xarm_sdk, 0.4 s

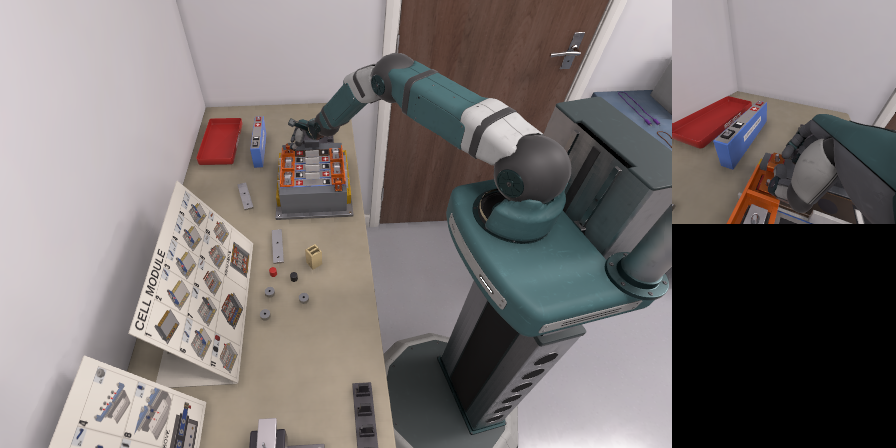R 374 -701 103, 55 -15 -82, -27 -96 0, 4, tips 18 33 107, 18 61 108, 6 43 74. Base. Camera 495 425 936, -16 -65 -74, -97 25 -1
arm.set_servo_cartesian([373.6, -700.7, 102.9, -179.9, -34.5, -15.6])
arm.set_gripper_position(36)
arm.move_thumb(17.8, 33.1, 106.8)
arm.move_index(17.9, 60.9, 108.0)
arm.move_middle(6.3, 43.4, 74.4)
base.move(0.0, 0.0, 0.0)

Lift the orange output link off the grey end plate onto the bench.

arm.set_servo_cartesian([379.2, -702.5, 89.6, -179.9, -34.6, -15.2])
arm.move_thumb(17.8, 33.0, 106.8)
arm.move_index(17.8, 61.1, 108.1)
arm.move_middle(6.2, 44.1, 74.0)
